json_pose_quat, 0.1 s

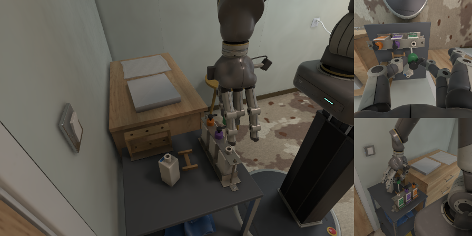R 455 75 1119, 1 7 -100, -4 100 6, 24, tips 0 -25 175, 30 95 176, 0 22 178, -30 96 176. Base. Camera 636 487 1461, -6 -78 -62, -99 13 -7
{"arm": {"position": [0.455, 0.075, 1.119], "rotation": [0.003, -0.022, 0.999, 0.032], "gripper": 0.024, "thumb": [0.000, -0.025, 0.175], "index": [0.030, 0.095, 0.176], "middle": [0.000, 0.022, 0.178], "ring": [-0.030, 0.096, 0.176]}, "base": [0.000, 0.000, 0.000]}

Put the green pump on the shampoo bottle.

{"arm": {"position": [0.444, 0.085, 1.113], "rotation": [-0.002, -0.037, 0.999, 0.034], "gripper": 0.010, "thumb": [0.000, -0.018, 0.173], "middle": [0.000, 0.013, 0.174]}}
